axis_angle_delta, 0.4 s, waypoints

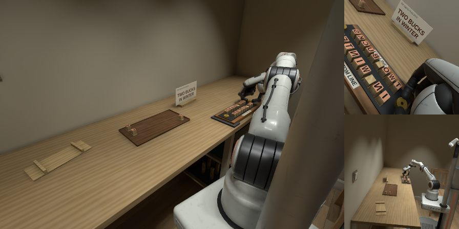R 479 -590 828, 0 1 -100, 85 52 0, 8, tips 25 47 154, 25 87 156, 9 64 89, -14 61 79, -31 59 72. Base. Camera -101 355 1264, 75 -48 -46, -54 -84 -2

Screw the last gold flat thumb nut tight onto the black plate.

position: 0.0 -0.1 -0.5; rotation: -0.08 -0.04 -1.00 5.2; gripper: 0.0; thumb: 0.1 0.9 -0.3; index: 0.1 -1.0 -0.4; middle: 0.0 -0.1 0.1; ring: 0.0 0.0 0.0; little: 0.1 0.0 0.0
base: 0.0 0.0 0.0
